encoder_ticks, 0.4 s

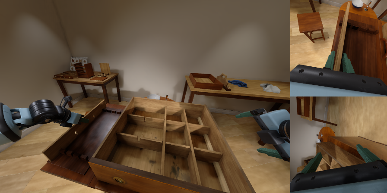R joints 91 63 -47 131 -121 92 120, 509 -299 1070, 67 -1 -74, -67 -45 -60, 110. L joints 107 86 -87 115 -114 53 36, 524 451 956, 61 -2 -79, -3 -100 0, 24. Torso joints 419. Base. Head 13 30. Camera 196 20 1352, 85 19 -50, 22 -98 0
3084,2767,1518,3537,667,3095,3411,110,3263,3022,1061,3359,753,2651,2457,24,419,0,0,2048,2191,2387

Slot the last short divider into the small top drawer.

3084,2767,1517,3536,667,3095,3411,110,3263,3021,1061,3358,753,2651,2457,0,419,0,0,2048,2190,2387
